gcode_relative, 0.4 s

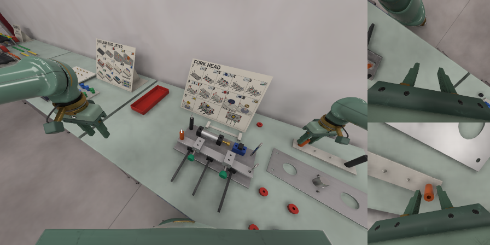R 457 -589 46, 0 0 -100, -1 100 0, 40. L 388 300 204, -1 1 -100, 15 99 0, 46. Base. Head 0 49. Camera 133 0 553, 66 0 -75, 0 -100 0

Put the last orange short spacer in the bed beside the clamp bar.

T1 G91 G1 X0.0 Y0.0 Z2.8 A0.0 B0.0 C0.0 S0.0
